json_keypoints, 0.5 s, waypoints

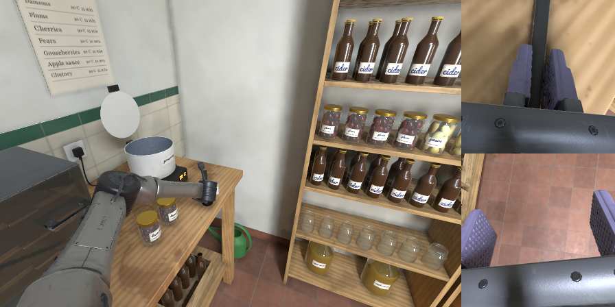R 466 -65 241, 40 70 -59, 88 -48 3, 94. L 367 876 27, 17 83 -53, 98 -21 -1, 15. Base. Head 70 27. Camera 192 86 607, 31 84 -45, 94 -35 0
{"right": {"points": [417.9, -149.1, 312.7, 415.7, -38.0, 239.9, 515.7, -92.5, 242.8]}, "left": {"points": [345.6, 776.2, 90.4, 383.9, 872.3, 27.1, 349.3, 879.8, 27.4]}, "base": [0.0, 0.0, 0.000], "head": [1.218, 0.469]}

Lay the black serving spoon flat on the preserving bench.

{"right": {"points": [417.9, -149.0, 312.7, 415.6, -37.8, 239.9, 515.7, -92.4, 242.8]}, "left": {"points": [345.1, 776.3, 88.5, 376.1, 873.0, 23.8, 356.5, 877.2, 23.9]}, "base": [-0.2, -0.2, 0.000]}
